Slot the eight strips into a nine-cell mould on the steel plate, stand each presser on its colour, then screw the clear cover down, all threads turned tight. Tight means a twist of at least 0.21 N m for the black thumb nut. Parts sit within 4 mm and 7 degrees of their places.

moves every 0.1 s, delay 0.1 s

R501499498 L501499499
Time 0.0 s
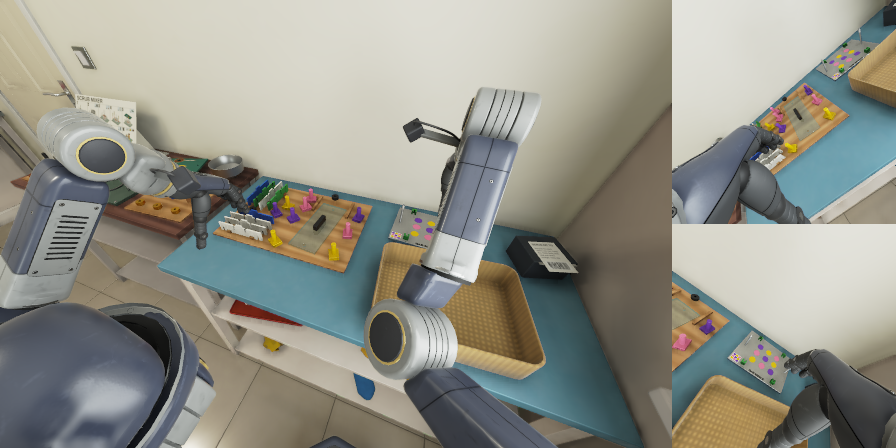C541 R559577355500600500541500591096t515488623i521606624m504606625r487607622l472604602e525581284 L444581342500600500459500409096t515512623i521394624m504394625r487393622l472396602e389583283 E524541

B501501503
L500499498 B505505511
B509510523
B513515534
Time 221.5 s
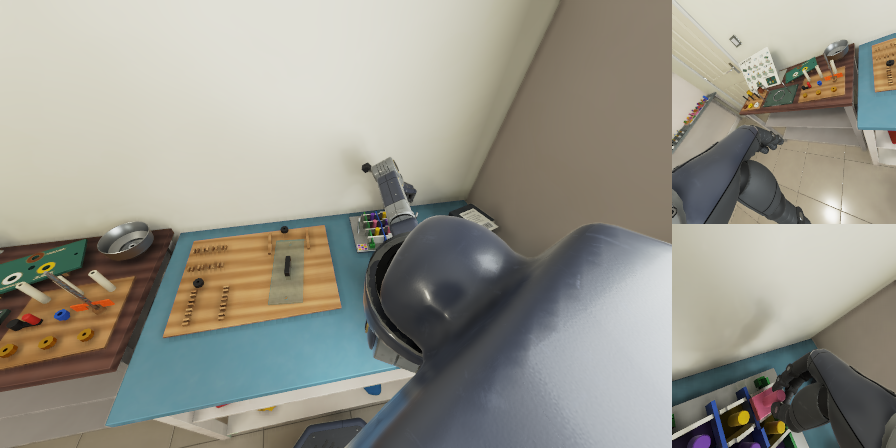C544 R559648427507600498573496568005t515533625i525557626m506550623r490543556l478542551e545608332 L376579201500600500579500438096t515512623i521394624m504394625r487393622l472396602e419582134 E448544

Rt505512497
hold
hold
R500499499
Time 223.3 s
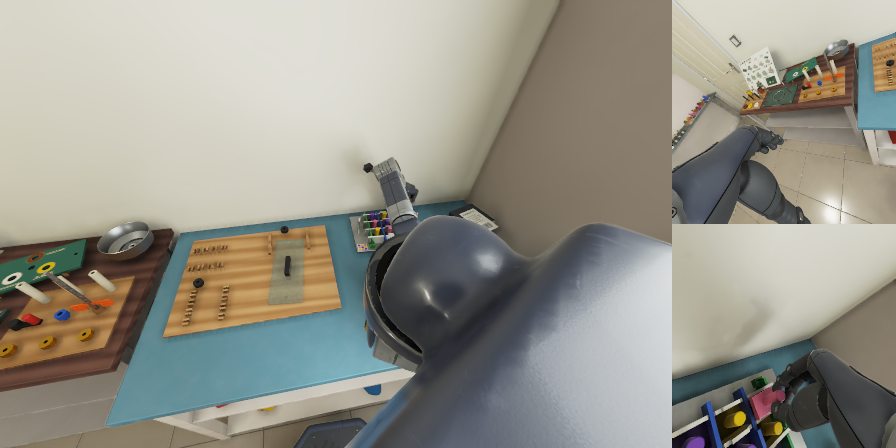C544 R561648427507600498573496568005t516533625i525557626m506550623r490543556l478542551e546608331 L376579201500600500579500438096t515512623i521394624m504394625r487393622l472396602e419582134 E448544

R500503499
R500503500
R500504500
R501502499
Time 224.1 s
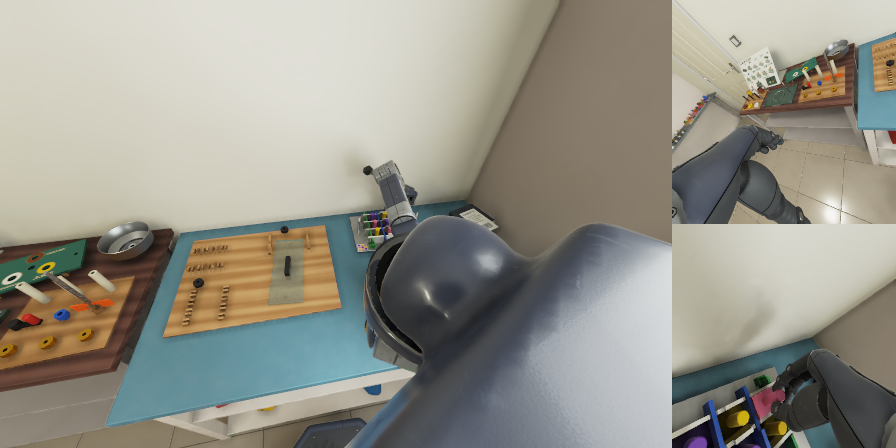C544 R561650427507600498573496568005t516533625i525557626m506550623r490543556l478542551e546608331 L376579201500600500579500438096t515512623i521394624m504394625r487393622l472396602e419582134 E448544

R500508499
R500511499
R501512499t504509497i497491497
R501510499t501503499i499497499
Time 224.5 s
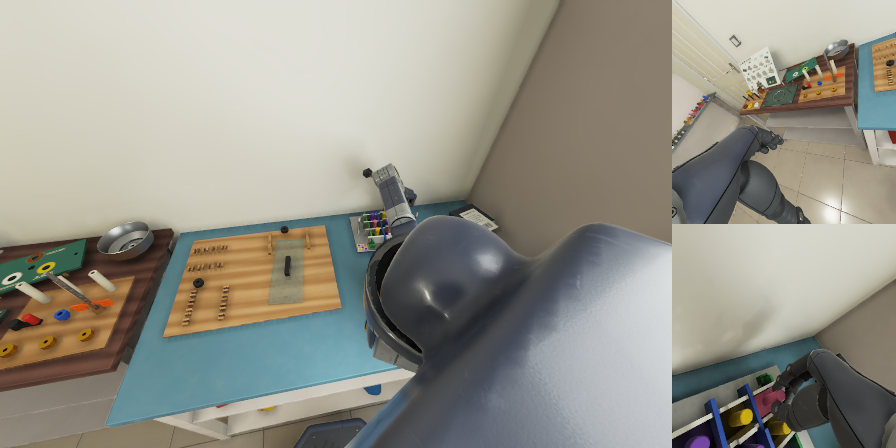C544 R561653427507600498573496568005t516533625i525557626m506550623r490543556l478542551e545609331 L376579201500600500579500438096t515512623i521394624m504394625r487393622l472396602e419582134 E448544

R500506500t500499500i500501500m500501500
R500502500t500498500i500502500m500503500
R500500499t500497500i500503499m500504500
Rt500496500i500504500m500505501
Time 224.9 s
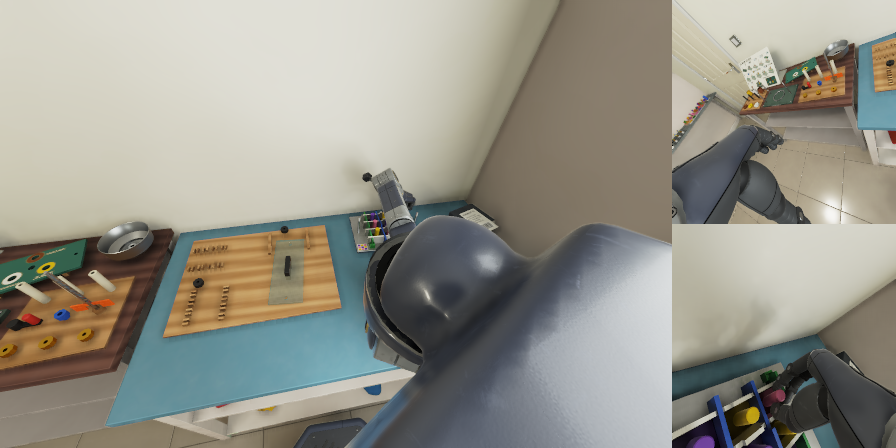C544 R561657427507600498573496568008t515532625i525559627m506551623r490543556l478542551e545609331 L376579201500600500579500438096t515512623i521394624m504394625r487393622l472396602e419582134 E448544

R501498499t500495500i499506500m500509502r500498504l500498504
R501492499t500499500i499504500m500509502r500499504l500499503
R500484499500499500500r500498507l501498506
R497476498500495500500i499500499m501503500
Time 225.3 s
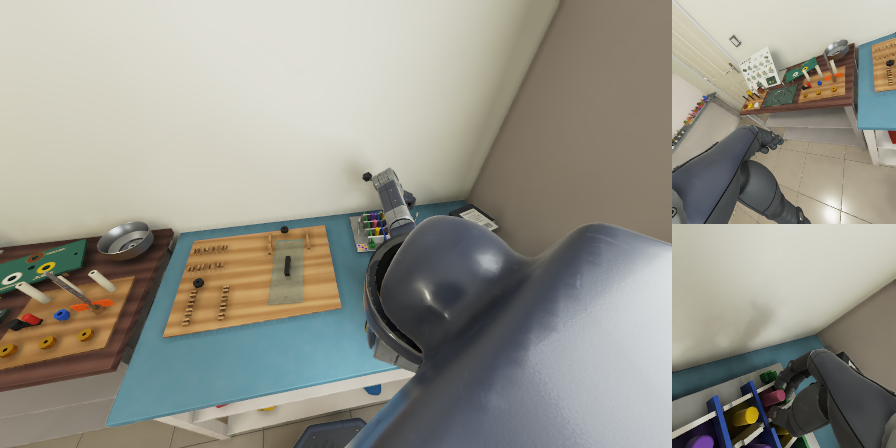C544 R561656427507600498573496568020t515527625i524565626m506561625r490542559l478540553e545609331 L376579201500600500579500438096t515512623i521394624m504394625r487393622l472396602e419582134 E448544

R493472495500490500500t500499500i500502500m501504500r500500503l500500503
R487476491500485500500t500498500i500502500m500504500r500500502l500500502
R481482488499483500500i500502500m500503500r500500502l500500502e508509487
R477487486499482501500
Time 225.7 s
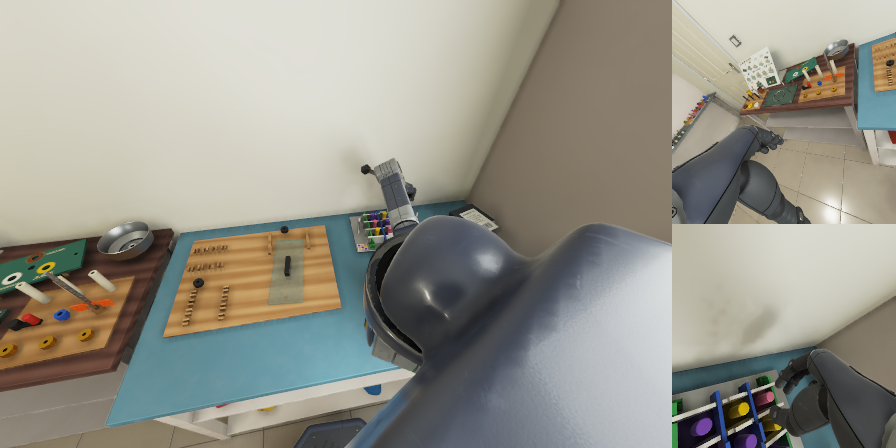C544 R557645425507600499563496578023t515528625i524566626m506566625r490541564l478540558e547611328 L376579201500600500579500438096t515512623i521394624m504394625r487393622l472396602e419582134 E448544

R475491484499482501500r500500501
R474495484499482501500
R474497484499482501500
R474499484499482500500
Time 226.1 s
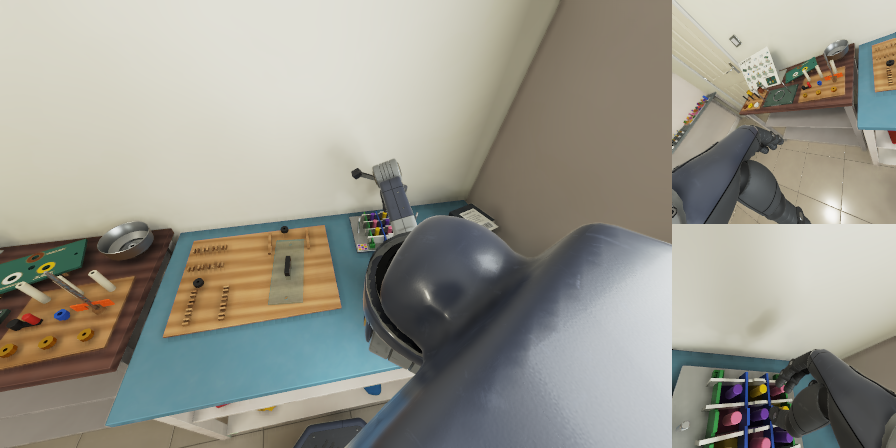C544 R546641419507600500539497592025t515527625i524567626m506567625r490541565l479539559e548616322 L376579201500600500579500438096t515512623i521394624m504394625r487393622l472396602e419582134 E448544

R474500484499482500500
R474499485500482501500
R474499485500482501500e502505490
R474500484499483501500
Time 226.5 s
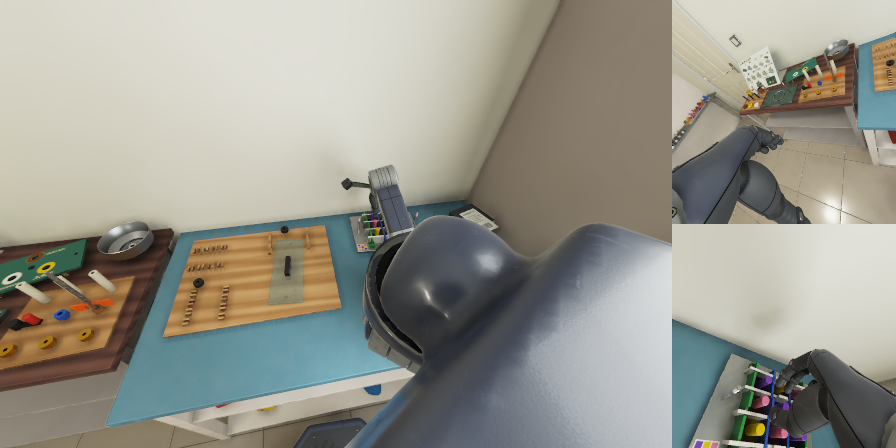C544 R536641413507600501516498599025t515527625i524567626m506567625r490541565l479539559e548621316 L376579201500600500579500438096t515512623i521394624m504394625r487393622l472396602e419582134 E448544

R474500484499483501500
R474500484499482501500
R474499485499482501500
R474499485499482501500
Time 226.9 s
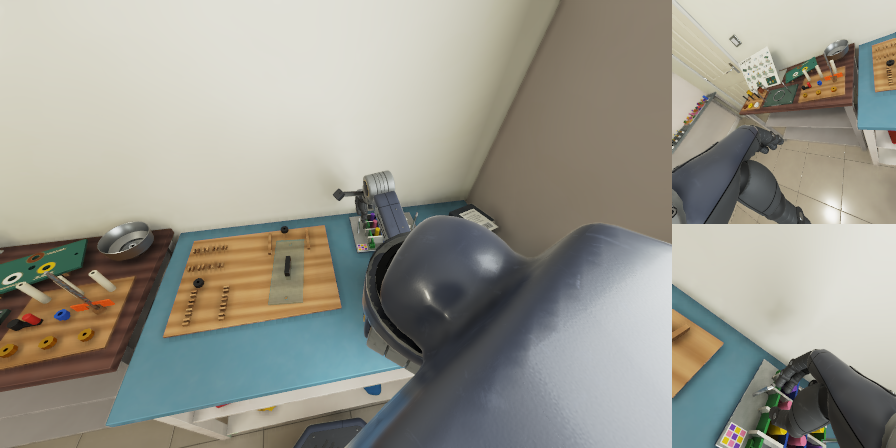C544 R522641405505600502485499599025t515527625i524567626m506567625r490541565l479539559e548623312 L376580201500600500579500438096t515512623i521394624m504394625r487393622l472396602e419582134 E448544

R474500485499482500500
R474500484499482500500
R474500484499482501500e501500499
R474499484500482501500e502500500
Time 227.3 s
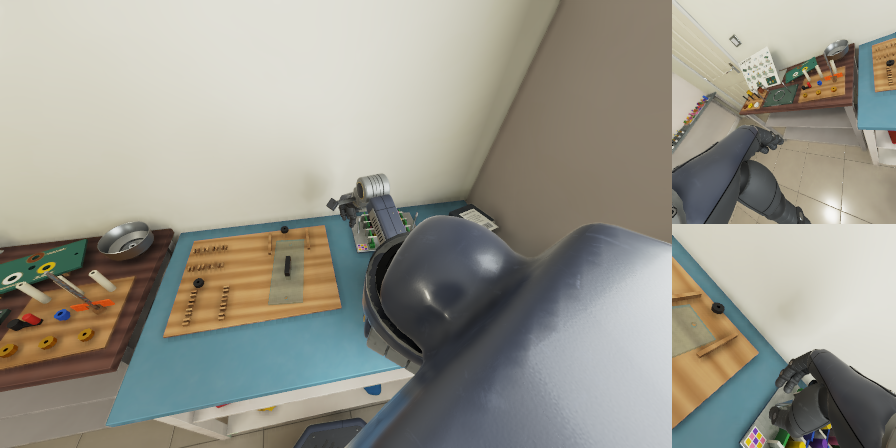C544 R512641400505600502462500592025t515527625i524567626m506567625r490541565l479539559e547624311 L376580201500600500579500438096t515512623i521394624m504394625r487393622l472396602e419582134 E448544

R475499485500483501500
R474500485499483501500
R474500485499482501500
R474499484499482501500
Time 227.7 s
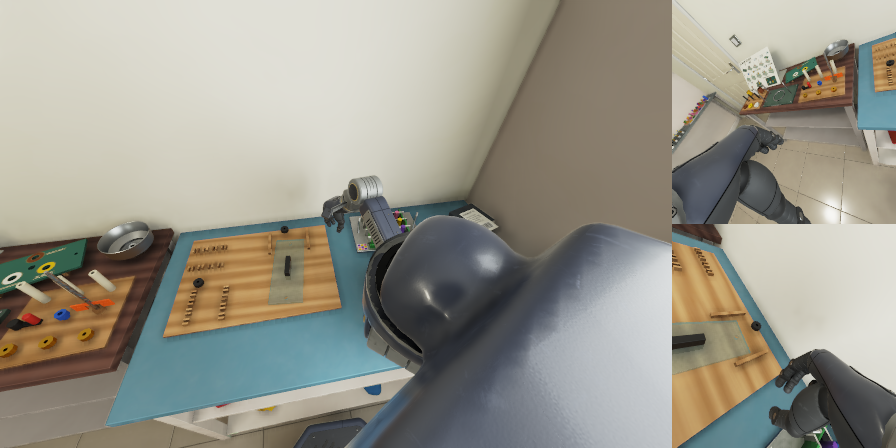C544 R498641392503600502436500577025t515527625i524567626m506567625r490541565l479539559e547624311 L376579201500600500579500438096t515512623i521394624m504394625r487393622l472396602e419582134 E448544

R474499484499482501500
R474500485499482500500
R475500485500482500500
R475499485500482501500
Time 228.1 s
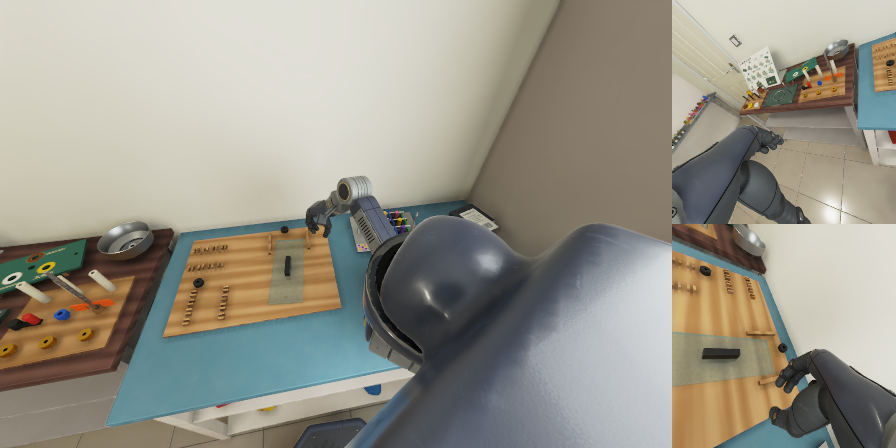C544 R486641386502600502417501556025t515527625i524567626m506567625r490541565l479539559e545623314 L376579201500600500579500438096t515512623i521394624m504394625r487393622l472396602e419582134 E448544

R474500485499483501500e497494510
R474502485499483501500
R475503485499482501500
R475505484499482500500
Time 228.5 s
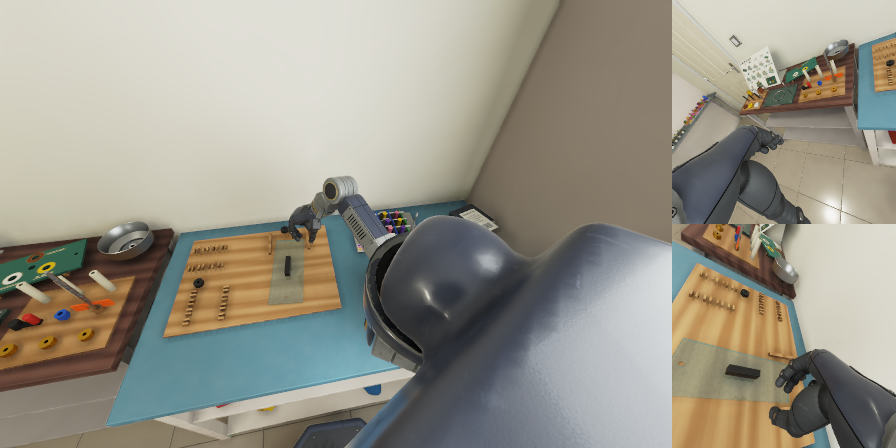C544 R476641380501600502406501534025t515527625i524567626m506567625r490541565l479539559e543621318 L376580201501600500579500438096t515512623i521394624m504394625r487393622l472396602e419582134 E448544

R475508485500482500500
R478514487500482501500
R482518490499483501500
R489518493499489501500
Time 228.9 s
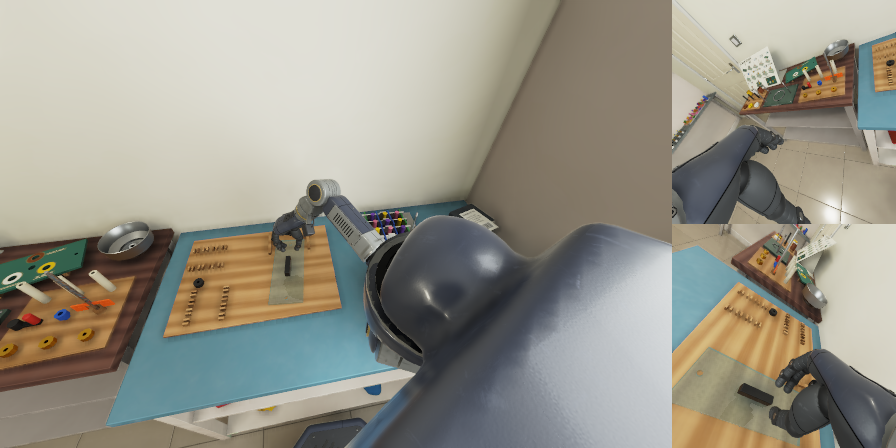C544 R464646373501600501400501503025t515527625i524567626m506567625r490541565l479539559e539619322 L376580201501600500579500438096t515512623i521394624m504394625r487393622l472396602e419582134 E448544

R496516496500495501500
R500509498500498500500
hold
hold
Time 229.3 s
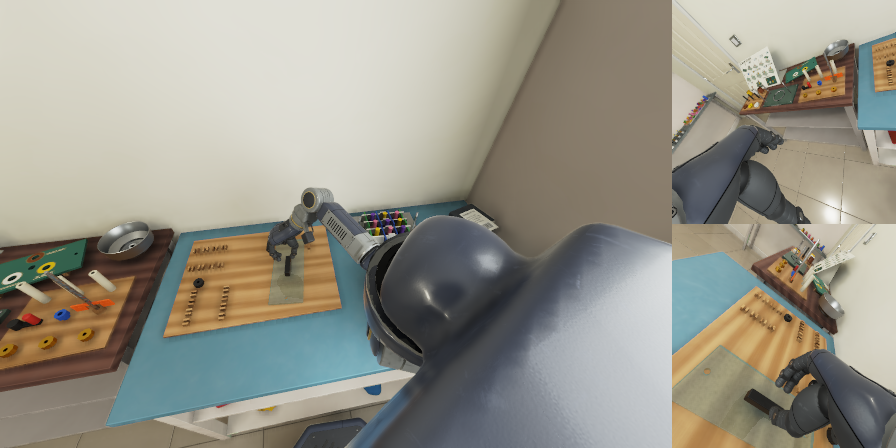C544 R460652371500600500400500492025t515527625i524567626m506567625r490541566l479539559e537620322 L376580201501600500579500438096t515512623i521394624m504394625r487393622l472396602e420582134 E448544

hold
hold
hold
R501500501
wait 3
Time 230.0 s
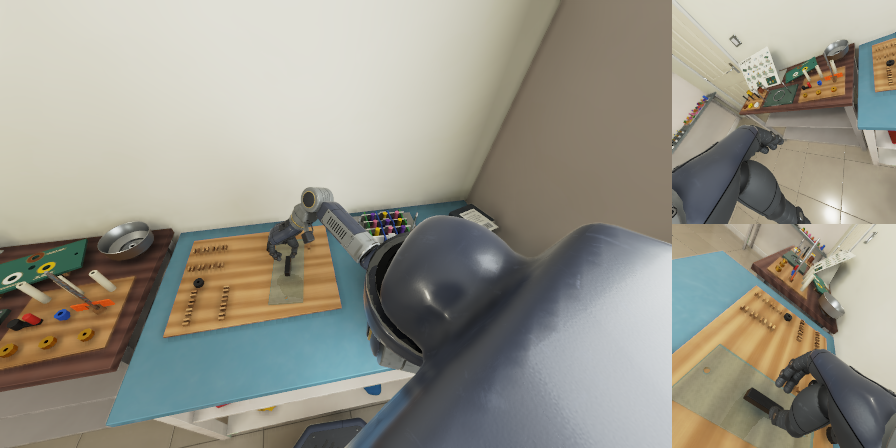C544 R460653371500600500400500492025t515527625i524567626m506567625r490541566l479539559e537620323 L376580201501600500579500438096t515512623i521394624m504394625r487393622l472396602e419582134 E448544

R501505499
R500511499
R500517499
R501520499e501503496
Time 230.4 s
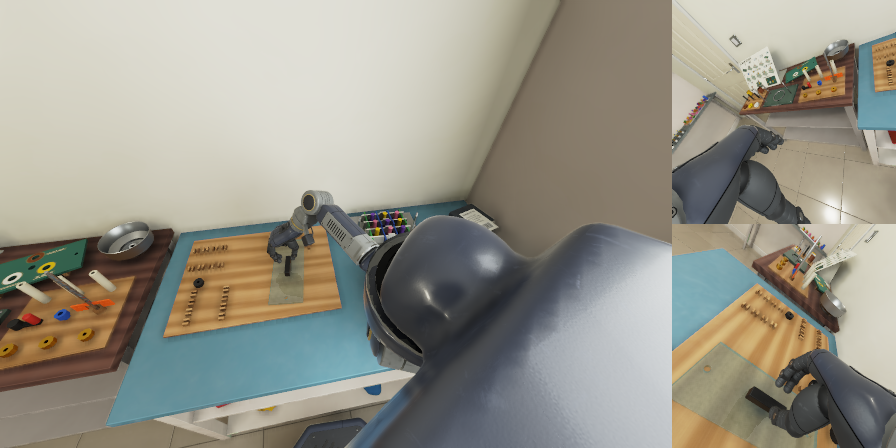C544 R460656371500600500400500492025t515527625i524567626m506567625r490541566l479539559e537620322 L376580201500600500579500438096t515512623i521394624m504394625r487393622l472396602e419582134 E448544

R501517499
R501512500t500506500i500495500m500496500
R500509500i500494500m500495500
R501508500t500506500i500494500m500495500
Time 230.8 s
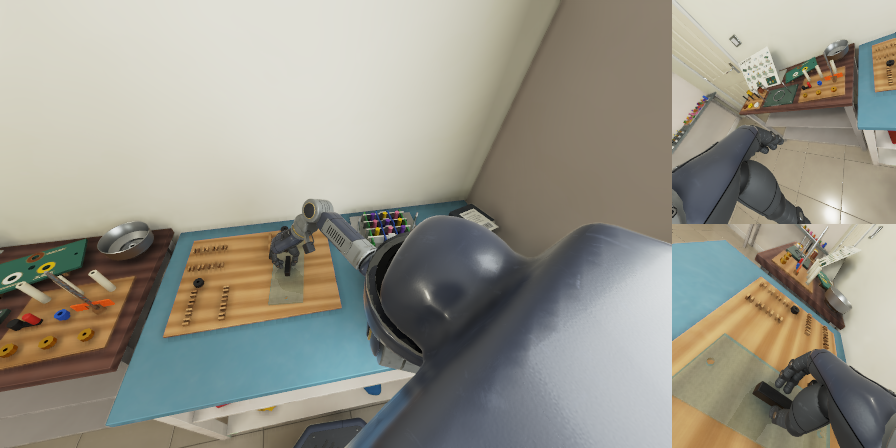C544 R460663371500600500400500492020t515529625i524565626m506565625r490541566l479539559e537621320 L376579201500600500579500438096t515512623i521394624m504394625r487393622l472396602e419582134 E448544

Ri500494500m500495500
Rt500500499i500494500m500495500
Ri500499499m500498500
R501500499t501513496i499495498m500497498r500500499l500500499
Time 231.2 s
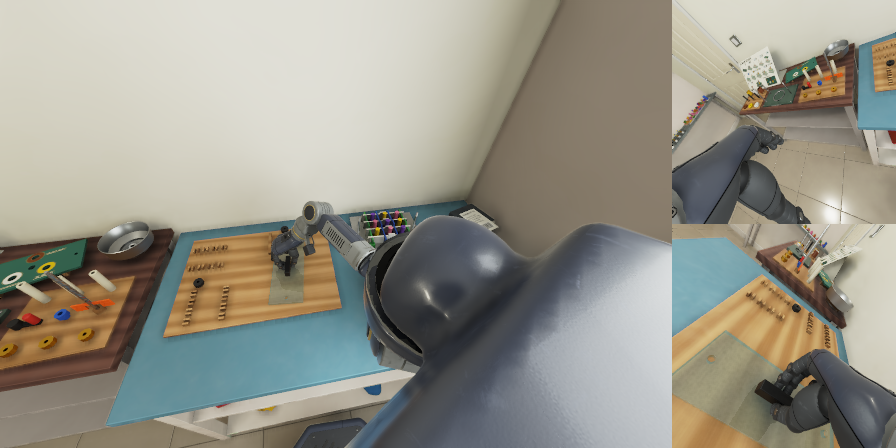C544 R460664371500600500400500492014t515531625i524559626m506560626r490541566l479539559e536622320 L376580201501600500579500438096t515512623i521394624m504394625r487393622l472396602e419582134 E448544

R501499499t502525492i498491496m499493496r500500497l500500497
R500493499t503532488i497487495m499489494l501500497
R500485500500501501500t503529488i497486494m499488494r500500497
R501475501500504501500i497485494r500500497l501501498
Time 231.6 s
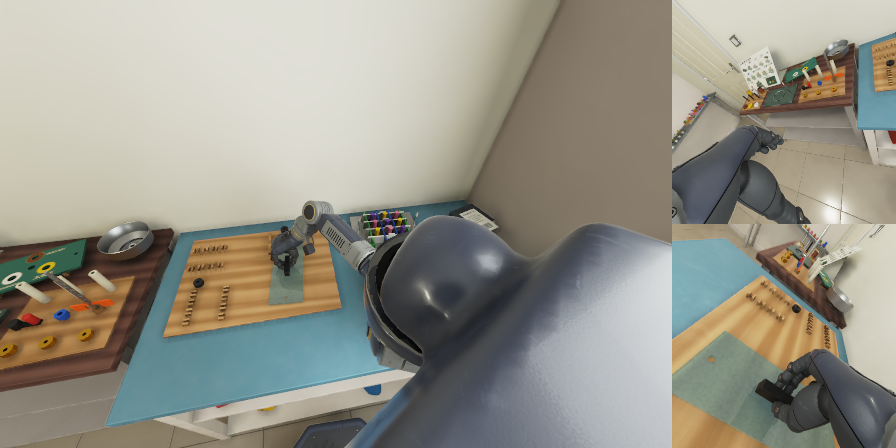C544 R460664371500600500400500492010t515535624i524560626m506560625r490541563l479539557e537622319 L376579201501600500579500438096t515512623i521394624m504394625r487393622l472396602e419582134 E448544

R503466501500509500500l501501498
R507459502500514500500r500500497l500500498
R512455505500516500500l500500498
R519458509500517500500r500501497l500500498e510493505
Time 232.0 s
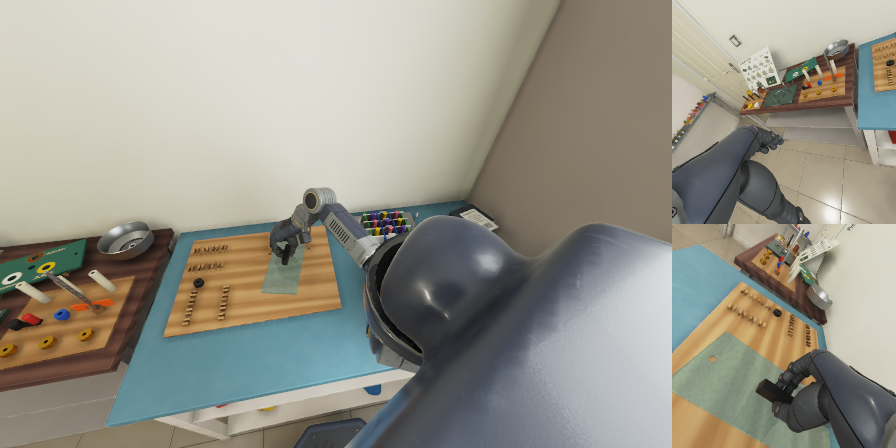C544 R462648372500600500400500508010t515535624i523560625m506560625r490541559l479540554e538621320 L376579201501600500579500438096t515512623i521394624m504394625r487393622l472396602e420582134 E448544

R525463513500518500500e513493504
R533473516500518500500l500501498
R539482518500517500500r499501498
R541490520500517500500
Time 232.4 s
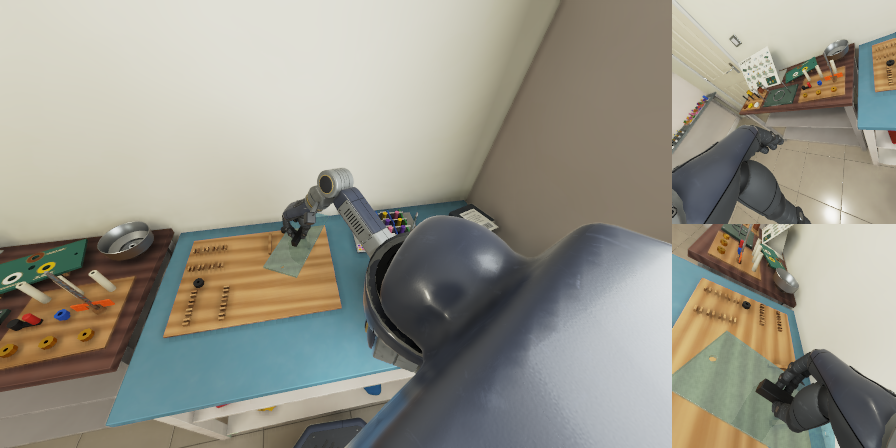C544 R474634378500600500406500535010t515535624i523560625m506560625r490542557l479541552e543619321 L376580201501600500579500438096t515512623i521394624m504394625r487393622l472396602e419582134 E448544

R542496521500518499500
R542499521500518500500
R543499521500517500500e512499494
R543499521500517500500e512497496
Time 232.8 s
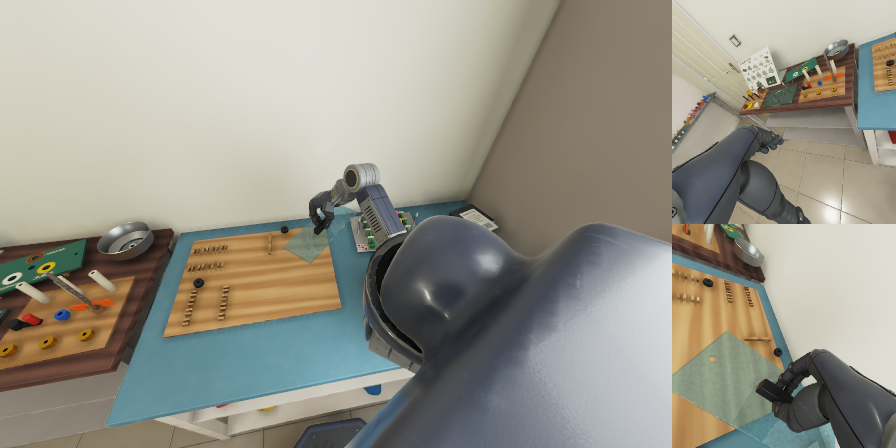C544 R493633388500600500419500559010t515535624i523560625m506560625r490542556l478541551e548620317 L376580201501600500579500438096t515512623i521394624m504394625r487393622l472396602e419582134 E448544

R543498521500517499500
R542499521500518499500
R542499521500518500500
R543498521501517500500
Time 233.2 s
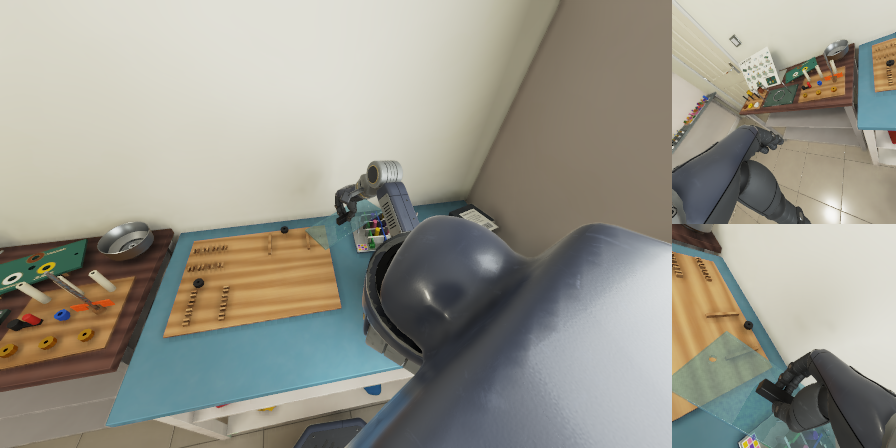C544 R509633396500600500435500576010t515535624i523560625m506560625r490542556l478541551e552619316 L376580201500600500579500438096t515512623i521394624m504394625r487393622l472396602e419582134 E448544

R542498521501517499500
R542498520500518500500e509493503
R542499520500518500500e510492504
R543501521501518499500t503527489m500487494r500501500l500501500
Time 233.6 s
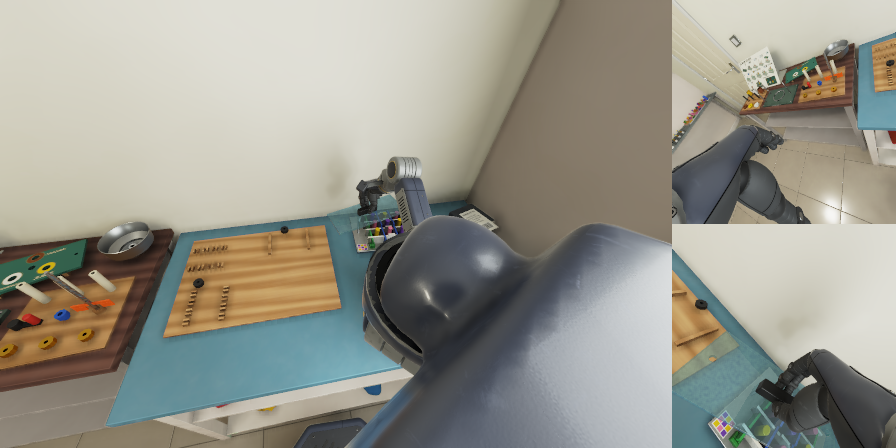C544 R530633407500600500461500592010t515535624i523560625m506560625r490542556l478541551e555617316 L376580201500600500579500438096t515512623i521394624m504394625r487393622l472396602e419582134 E448544

R541503520501517499500
R535507517500514500500
R527511513500512500500
R515513507
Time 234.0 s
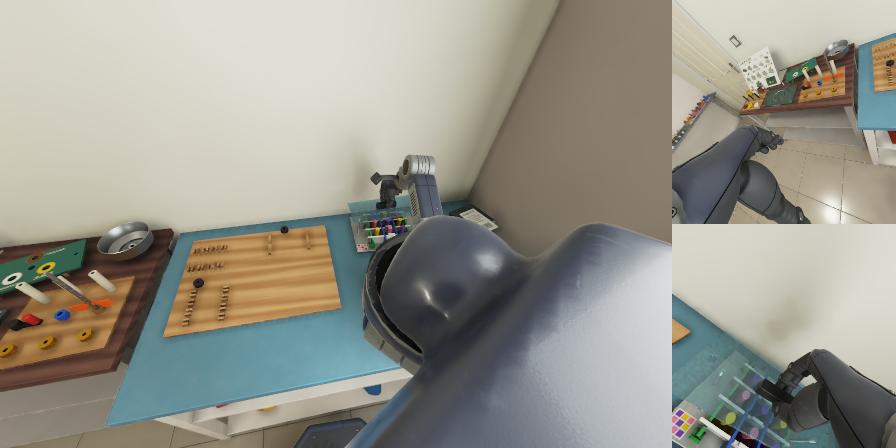C544 R547636415500600499484501599010t515535624i523560625m507560625r490543556l478542551e557614319 L376579201500600500579500438096t515512623i521394624m504394625r487393622l472396602e419582134 E448544

R506512502501502499500
R501506499
R500501498
hold
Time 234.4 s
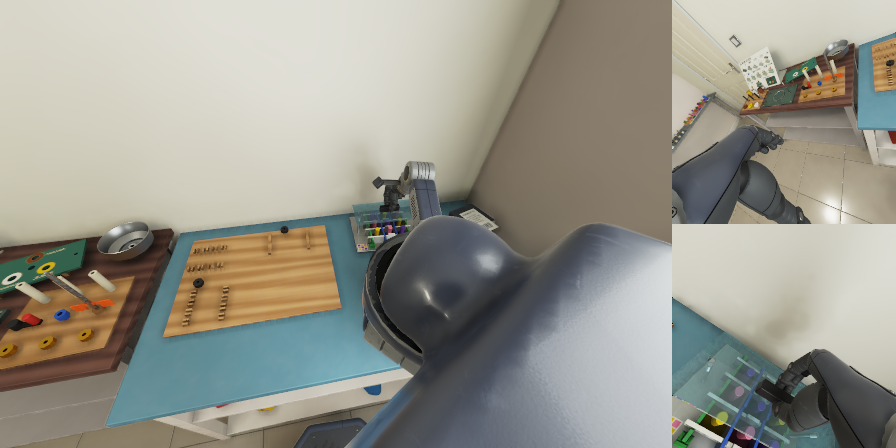C544 R549641417501600500488500599010t515535624i523560625m507560625r490543556l478542551e556615318 L376579201500600500579500438096t515512623i521394624m504394625r487393622l472396602e419582134 E448544

hold
hold
hold
hold
R500497498
